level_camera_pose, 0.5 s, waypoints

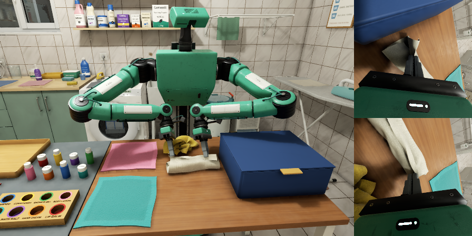R -25 532 831, 19 77 -61, -18 -59 -79, 1. L 134 531 822, 15 79 -59, -51 -45 -73, 2. Base. Camera 1391, 0 39 92, 100 0 0
R494633458519577439482441421001 L533633456515579441449455427002 B500500500

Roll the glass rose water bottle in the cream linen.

R494635459519576438483440422003 L533634458515579441448455427003
